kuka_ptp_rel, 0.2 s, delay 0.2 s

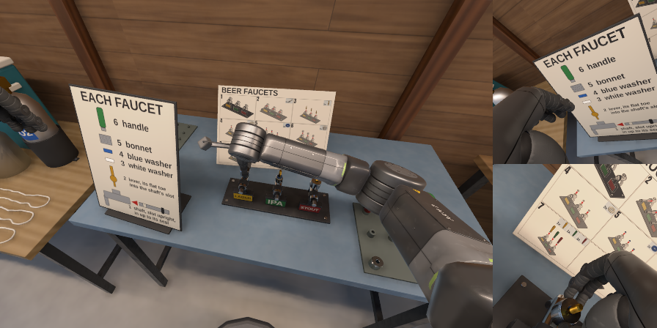R joints 63 24 -70 99 30 -95 78, 522 -84 131, 0 0 -100, 97 -26 0, 23, tips 14 26 125, 24 65 125, 6 63 125, -10 43 56, -22 42 51. L joints 88 61 -36 127 86 -115 57, 341 271 423, 0 0 -100, -100 0 0, 96, tips 15 12 123, 21 -106 124, 4 -106 125, -13 -107 122, -28 -104 102. Torso joints 385. Base. Head -9 45. Camera 71 -12 619, 69 -11 -71, -16 -99 0

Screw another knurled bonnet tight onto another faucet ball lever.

R: PTP_REL {A1 0.73, A2 5.15, A3 0.22, A4 -0.89, A5 12.03, A6 14.97, A7 -24.51}
R: GRIP(28.7)
R: SET_thumb({thumb_x 0.2, thumb_y -1.0, thumb_z 0.2})
R: SET_index({index_x 0.0, index_y 1.0, index_z 0.0})
R: SET_middle({middle_x 0.0, middle_y 1.3, middle_z 0.0})
L: PTP_REL {A1 0.07, A2 -0.04, A3 0.00, A4 -0.01, A5 0.03, A6 -0.05, A7 0.03}
